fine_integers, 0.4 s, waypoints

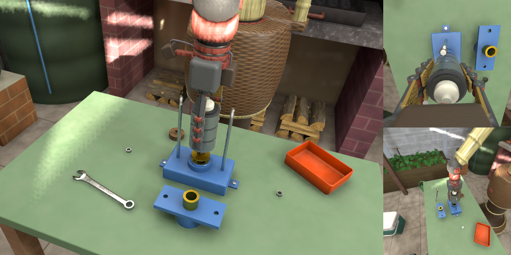R 604 132 133, -1 0 -100, 99 12 -1, 56. Camera 1091 317 547, -72 -31 -62, -44 89 6
60433,13198,13266,-20758,-23509,79,5598

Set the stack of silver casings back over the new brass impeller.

60432,13198,12466,-20782,-23540,116,4619
